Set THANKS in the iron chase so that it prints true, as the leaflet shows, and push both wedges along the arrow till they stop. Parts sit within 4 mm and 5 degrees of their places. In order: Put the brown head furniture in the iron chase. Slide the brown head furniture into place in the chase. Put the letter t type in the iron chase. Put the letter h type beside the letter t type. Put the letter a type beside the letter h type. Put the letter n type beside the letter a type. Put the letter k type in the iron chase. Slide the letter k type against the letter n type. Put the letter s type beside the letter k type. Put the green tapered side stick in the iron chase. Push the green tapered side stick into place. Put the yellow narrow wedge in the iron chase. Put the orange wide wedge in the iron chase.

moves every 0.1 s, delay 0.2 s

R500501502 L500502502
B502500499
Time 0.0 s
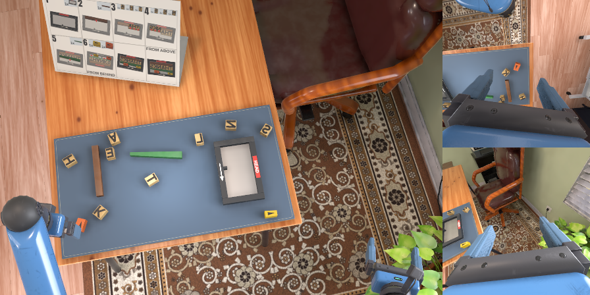C572 R607802285523554581597493476094e540779184 L401807296500600500401500511094e422773227

L500502502 B508501495
B515501490
B522502486
B528502483
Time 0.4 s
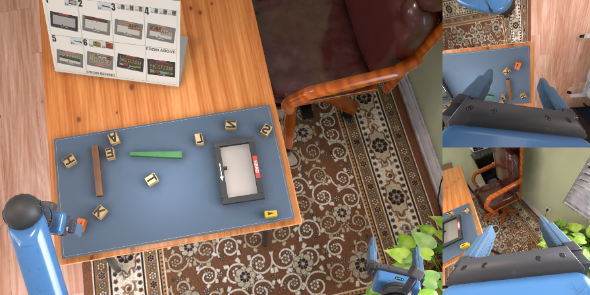C572 R609802285524553581597493475094e540779185 L402807298500600501401500512094e423773229

B532502480
B535502478
B537503477
B537503477
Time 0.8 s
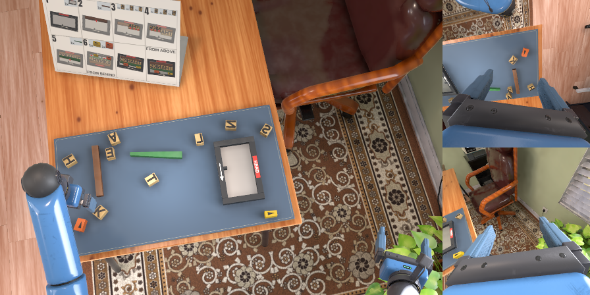C572 R616802292529554579595493470094e541779194 L410807316500600500402500518094e427773243

B535502478
B536503478
B531503481
R497498492 B521502487
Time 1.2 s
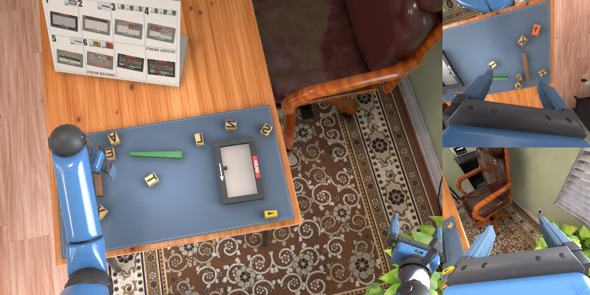C572 R624802298533554577593493465094e543779204 L420808335500600500403500523094e433773261

B513501491
B505500495
hold
hold
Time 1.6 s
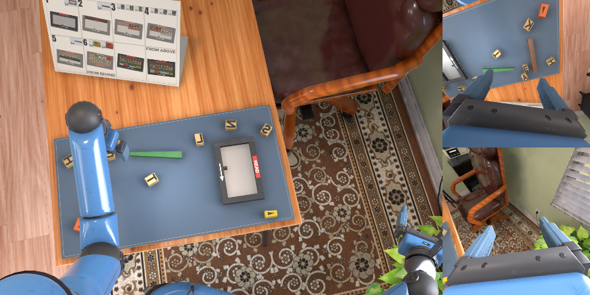C572 R630802302537554576591493460094e543779211 L428807348500600500404500528094e437774272

hold
hold
hold
hold
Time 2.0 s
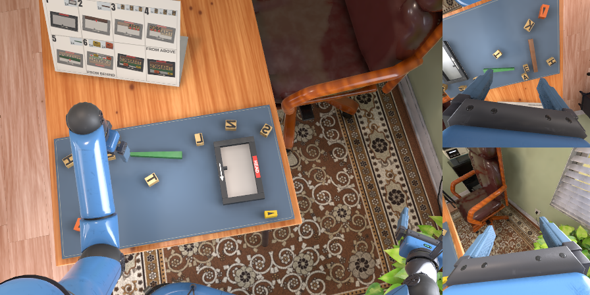C572 R630803301537554576591494460094e543779211 L429807348500600500404500528094e438774272

hold
hold
hold
hold
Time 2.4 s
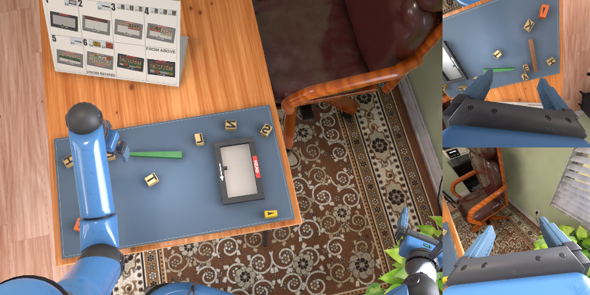C572 R630802301537554576591493460094e543779211 L429807348500600500404500528094e438774272

R500503500 L500503500
R500507500e500506500 L500507500e500506501
R500513499e500513500 L500513499e500512502
R500518500e500518500 L500518500e500518502
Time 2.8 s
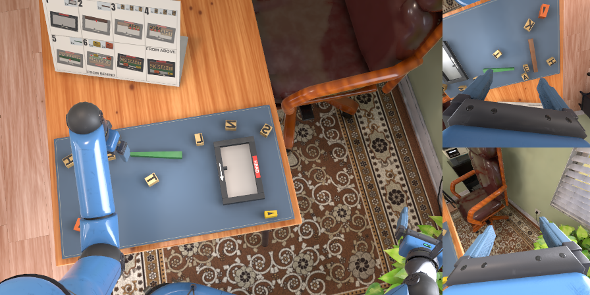C572 R630803301537554576591493460094e543779211 L429808348500600500404500528094e438774272

R500523500e500520500 L500523500e500520501
R500528500e500521500 L500528501e500521500
R500525500e500521500 L500525500e500520501
R500523500e500520500 L500522500e500520501
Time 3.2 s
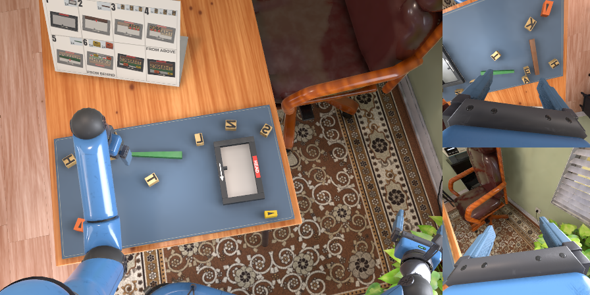C572 R630810301537554576591493460094e543786211 L429815348500600500404500528094e438781272

R500520500e500520500 L500520500e500520501
R500520500e500520500 L500521499e500520501
R500521500e500520500 L500521500e500520501
R500523500e500520500 L500522500e500520501
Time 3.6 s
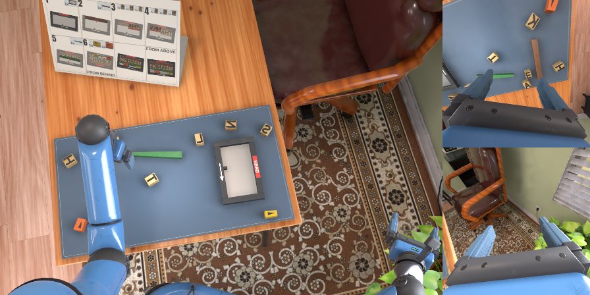C572 R630820301537554576591493460094e543795211 L429825348500600500404500528094e438790272

R500521500e500520500 L500520500e500520502
R500520500e500520500 L500520500e500520502
R500521499e500520500 L500521500e500520501
R500521499e500520500 L500521500e500520501
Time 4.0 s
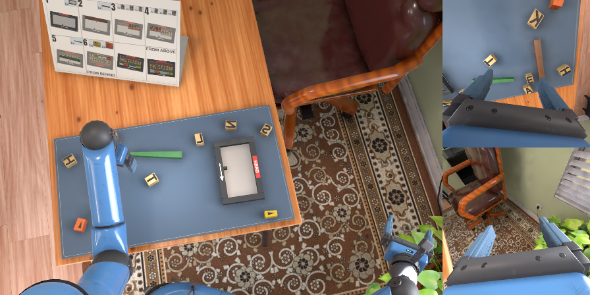C572 R630830301537554576591493460094e543804211 L429835348500600500404500528094e438799272

R501521500e501520500 L500521500e500520502
R501521500e501520501 L499521500e500520502
R500521500e500520500 L500521500e500520501
R500519500e500520500 L500519500e500519502
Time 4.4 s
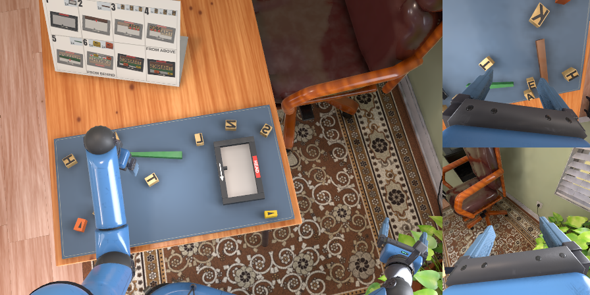C572 R630840301537554576591493460094e543813211 L429844348500600500404500528094e438808272

R500516500e501520500 L500515500e500519503
R500510500e501514501 L500510500e500513503
hold
hold
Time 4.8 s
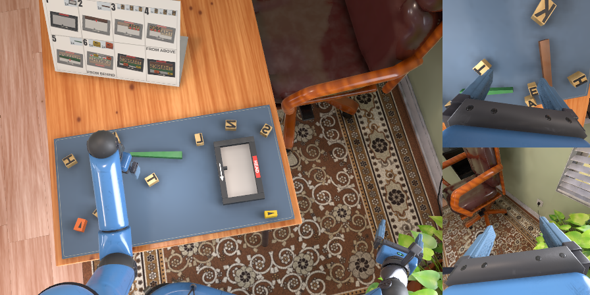C572 R630847301537554576591494460094e543822211 L429851348500600500404500528094e438817272

hold
hold
R493497501500498500500 L499499503502496500500
R485493503500494500488 L497497507505491500489
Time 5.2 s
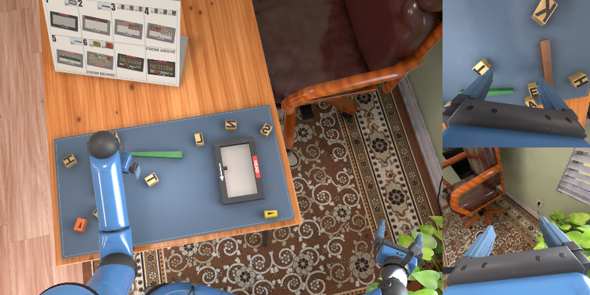C572 R630847301537554576591493460094e543823211 L429852348500600500404500528094e438818272

R473492507500489501500 L496497509508484499500
R460492510500485502476 L495498509509478498478
R451493511499481502500 L495500509510473496500
R446495512499478501477 L494500509511471495476
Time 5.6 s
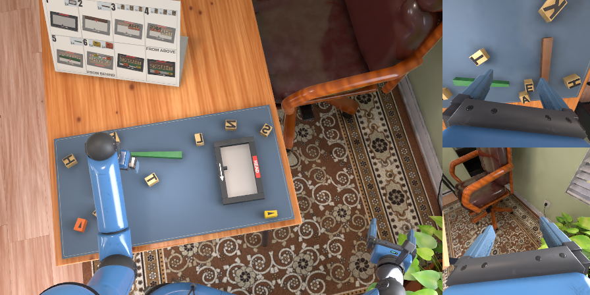C572 R621844304527554579596494471089e542823210 L428850351500600509401499510091e437819271

R444497512499477502500 L494500509511470494500
R444497512499476502488 L494500508511470493489
R443499511499475502500 L494500507511470492500
R443500511499475502500 L494500506510470491489
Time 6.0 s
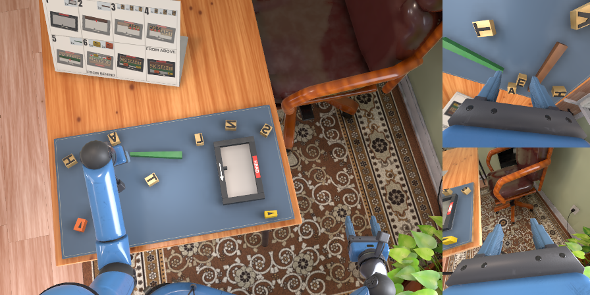C572 R597841309500556583600496503051e539823207 L425850355501597525406509466053e437820267

R445501510499475502500 L494499506510471489500
R450503509499477501500 L494499505510471488500
R460504507499482501500 L494499505510471488500
R471504504499487501500 L494500504510472487500
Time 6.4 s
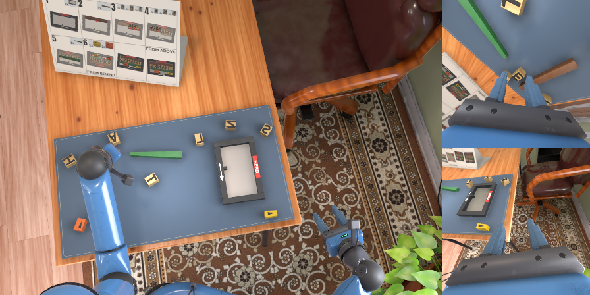C572 R576840313472557577594499535046e541823208 L423849357500593538429527435038e437821261

R483503502500491501500 L493499503510472485500
R491504502500495501500 L494499502509473485500
R496505501 L494499501509473484500
R499505500 L494499501509473483500
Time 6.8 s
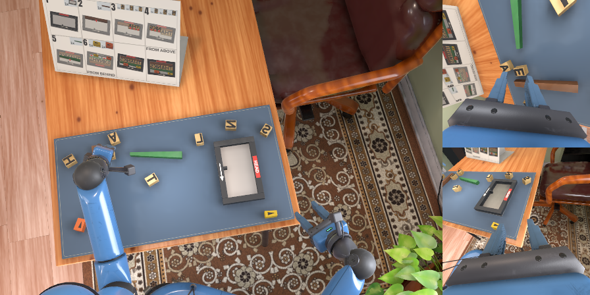C572 R562842315456557569584500554046e543823210 L419848359499585552476551417038e438823255

L493499501509474482500
L493499500510475482500
L493499499510475482500
L494500498509475481500
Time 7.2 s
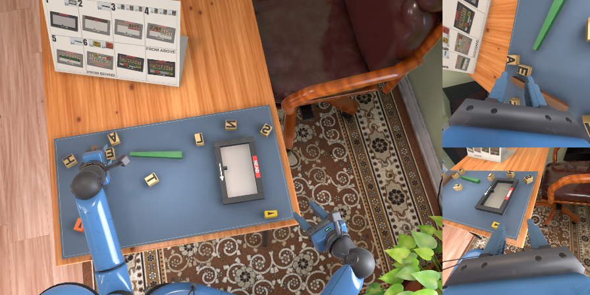C572 R561843315455557568583500555046e543823210 L417847360497578563524562425038e439823249

L494500497509476480500
L494500497509477479500
L493501496509477478500
L493501496509477478500
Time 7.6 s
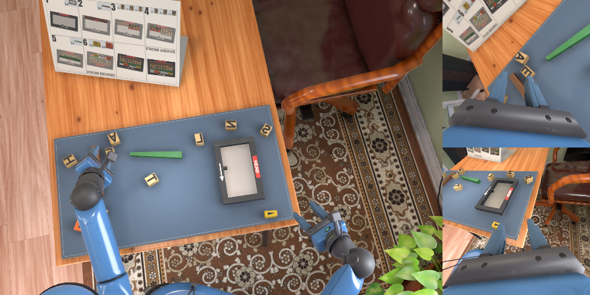C572 R561843315455557568583500555046e543823210 L414846359494570572566557450038e441823243

L493502495509478478500
L493503494509478478500
L494505493509479478500
L494506494508481479500
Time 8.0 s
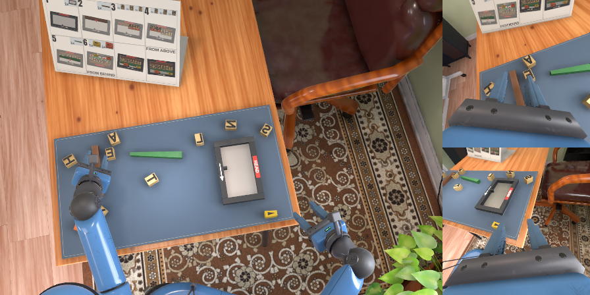C572 R561843315455557568583500555046e543823210 L411846357491562578593533485038e443823238

L495508494505485483500
L497508495504489488500
L498508497502494493500
L499508498500497496500
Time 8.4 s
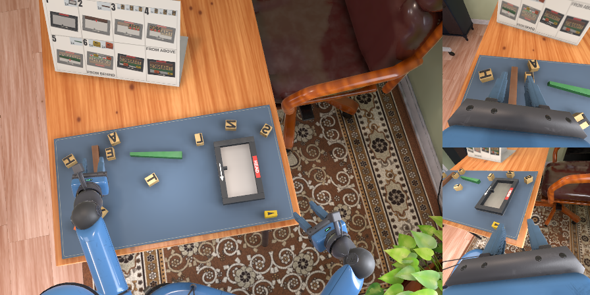C572 R561843315455557568584500555046e543823210 L409848355487558581599507510038e445823233

L500506499
L500505499
L500504500
L500502500
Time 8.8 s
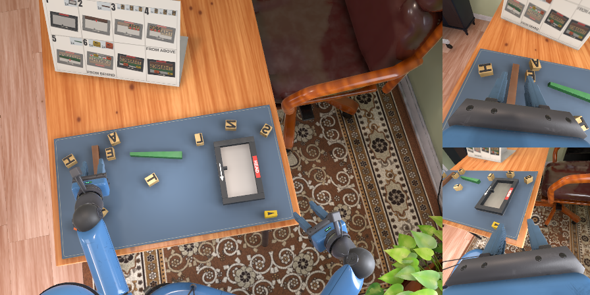C572 R561843315455557568584500555046e543823210 L408851353487557581599500517038e445823232

hold
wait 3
R500502500 L500502500
hold
R500502500
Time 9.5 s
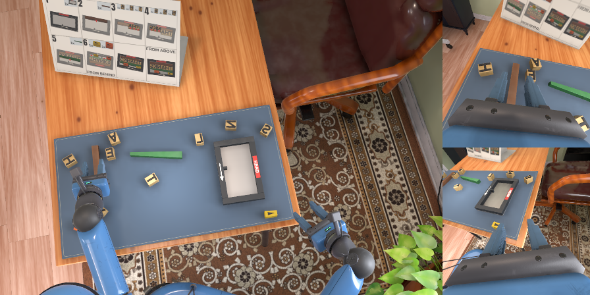C572 R561843315455557568584500555046e543823210 L408852353487557581599500516038e445823232

hold
hold
L499508500
L498516501
L499519501
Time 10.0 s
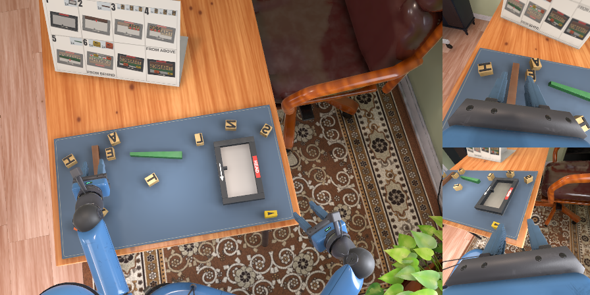C572 R561843315455557568584500555046e543823210 L408852353487557581599500516038e445823232

L499519500
L500514500
L500507500
hold
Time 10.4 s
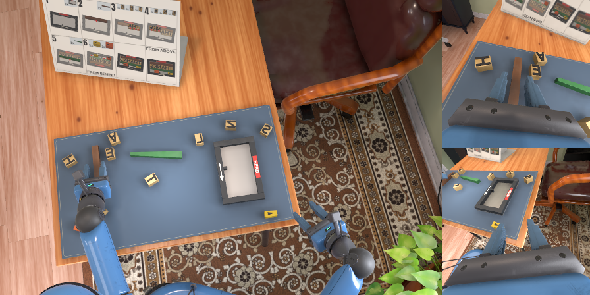C572 R561843316455557568584500555046e543823210 L407860354487557581599500517038e445823232

hold
L500501500500500500478
hold
hold
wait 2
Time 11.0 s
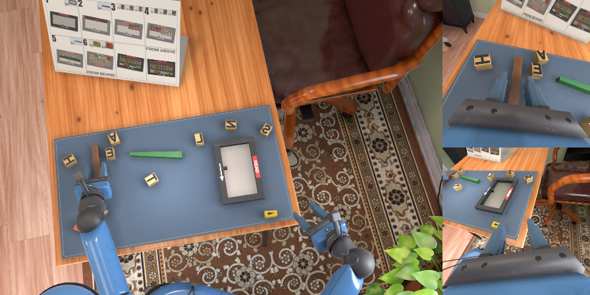C572 R561843315455557568584500555046e543823210 L408861354487557581599500516038e445823232

hold
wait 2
L500497500
L500491500500501501500
L500481502501501502500
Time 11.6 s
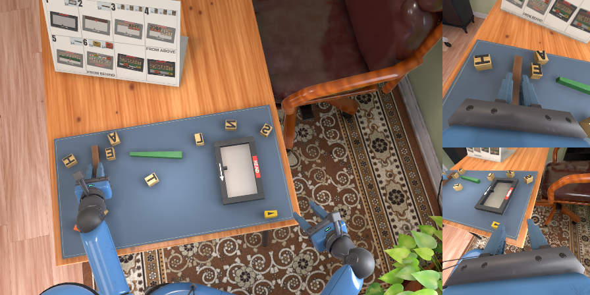C572 R561843315455557568584500555046e543823210 L408861354487557581599500516019e445823232

L501472505502503505500
L506468511502509514500
L512469515501516522500
L516475516500519526500
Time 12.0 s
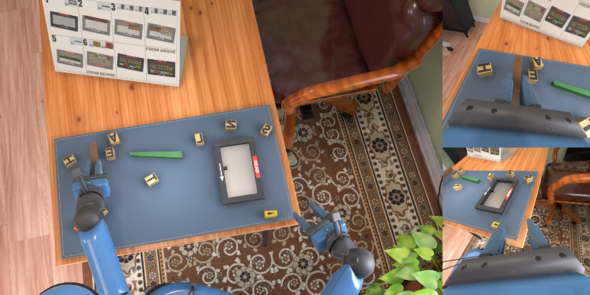C572 R561843316455557568584500555046e543823210 L408852355486556582599504514019e445823232

L517481516499519527500
L518486515498519528500
L519489513497518528500
L520490512497518527500
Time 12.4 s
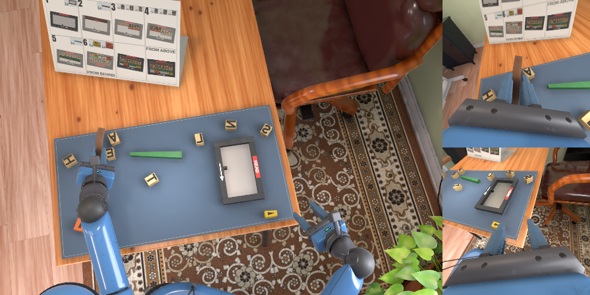C572 R561843316455557568584500555046e543823210 L414840362488551585591540489019e443823235

L520492511497519527500
L520493510497519527500
L521494510498518527500
L521495510498518527500
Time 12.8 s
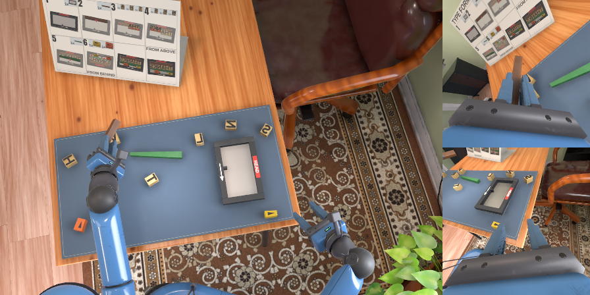C572 R561843316455557568584500555046e543823210 L422836366491550586565569467019e442823239

L521496509497518528500
L522497508497518528500
L523498507497518528500
L523498507497518527500
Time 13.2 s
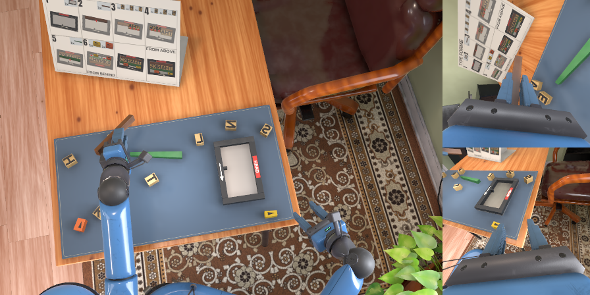C572 R561843315455557568584500555046e543823210 L432833371494550586513586451019e441823243

L523498506498518527500
L522499505498518528500
L523499505498518528500
L523499505498518528500
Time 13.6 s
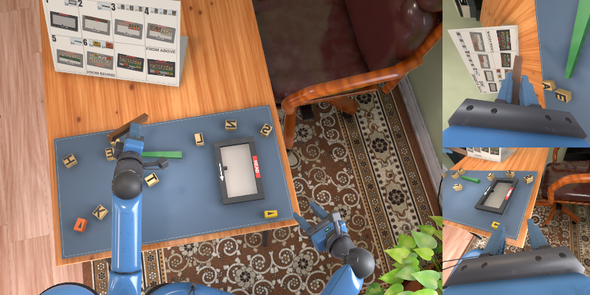C572 R561843316455557568584500555046e543823210 L441832374495551586469581450019e441823247

L523500504497518528500
L524501503497518527500
L524501502498519527500
L524501501498519528500
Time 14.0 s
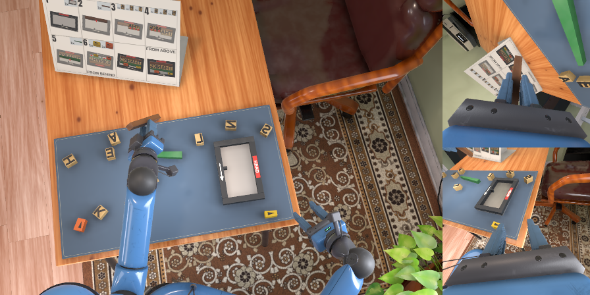C572 R561843316455557568584500555046e543823210 L452831376497552585422552465019e442823250

L524502501498518528500
L524502501498518528500
L524502500499518528500
L524503499499518527500
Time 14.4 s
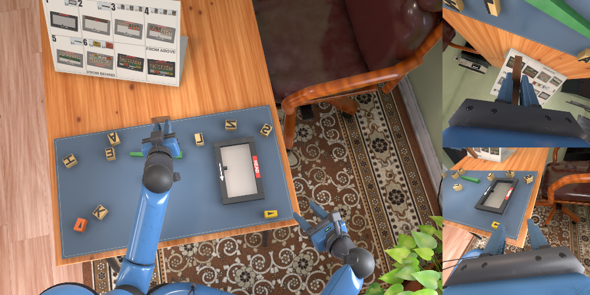C572 R561843315455557568584500555046e543823210 L463831377498554584401512489019e444823253

L524503498498518527500
L523503497498518527500
L524503497498519528500
L524504496498519528500
